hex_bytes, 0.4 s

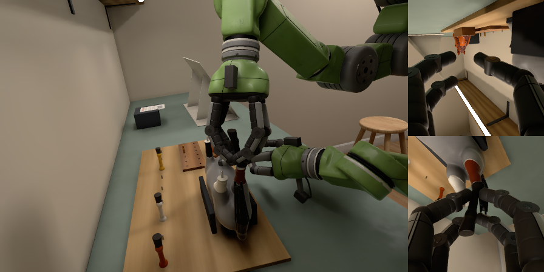R 32 185 350, -14 94 -32, 92 0 -40, 7, tips 18 -11 145, 18 12 146, -18 5 145, -18 -5 145. L 84 280 520, -62 22 76, -78 -8 -62, 21, tips 18 4 145, 18 -33 147, -18 -33 146, -18 107 125. Base. Camera 359, -5 38 92, 99 12 0

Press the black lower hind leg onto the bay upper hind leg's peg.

8187D47F49287FAB13FFF80080080080080D809800800800800800800800800800800800800D3F800800800800800800800800800800800800800800800
